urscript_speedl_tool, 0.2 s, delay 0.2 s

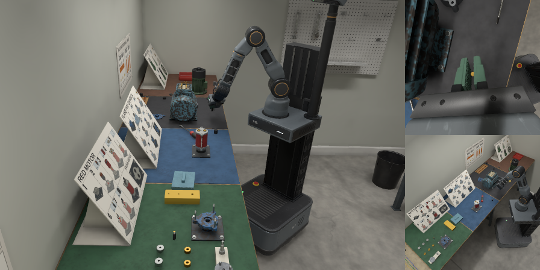R 86 748 1901, -26 74 61, 92 0 40, 9. Base. Camera 840, 2 45 89, 100 -4 0

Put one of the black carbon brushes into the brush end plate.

speedl(in_tool([-0.080, -0.155, -0.142, 0.47, -0.03, -0.54]), a=5)
rq_move(255)
set_base([0.000, 0.000, 0.00])
